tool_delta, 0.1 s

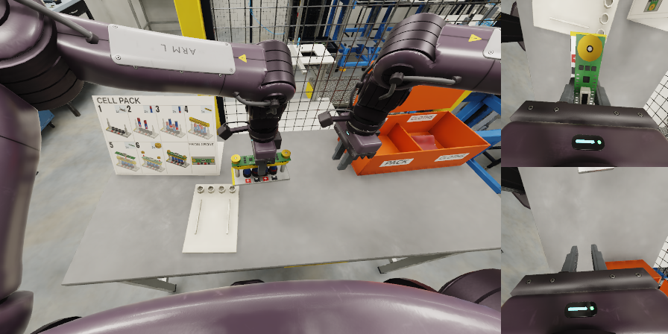R 242 395 319, 0 100 0, -13 0 99, 25. L 28 421 324, 0 100 0, -13 0 99, 31. Base. Head -6 53. Camera 628, 0 80 60, 100 0 0

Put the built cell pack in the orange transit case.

R500500500 L500500498500500500469 B501497500
